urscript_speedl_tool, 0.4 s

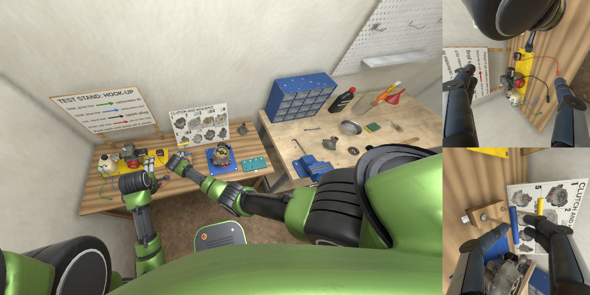R -247 846 457, -14 58 80, -13 -82 56, 23, tips 0 -21 145, 12 20 147, -12 20 147. L -327 687 285, -21 64 74, 18 76 -62, 126, tips 0 75 145, 12 -74 147, -12 -74 147. Base. Head -12 58. Camera 1834, 0 85 53, 100 0 0

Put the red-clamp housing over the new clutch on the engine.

speedl(in_tool([-0.002, 0.018, -0.029, 0.00, 0.00, 0.00]), a=5) # right
rq_move(206) # right
set_thumb([0.000, 0.000, 0.000]) # right
set_index([0.000, 0.000, 0.000]) # right
set_middle([0.000, 0.000, 0.000]) # right
speedl(in_tool([0.000, 0.000, 0.000, 0.00, 0.00, 0.00]), a=5) # left
rq_move(0) # left
set_thumb([0.000, 0.000, 0.000]) # left
set_index([0.000, 0.000, 0.000]) # left
set_middle([0.000, 0.000, 0.000]) # left
set_base([0.000, 0.000, 0.000])
set_head([0.00, 0.00])
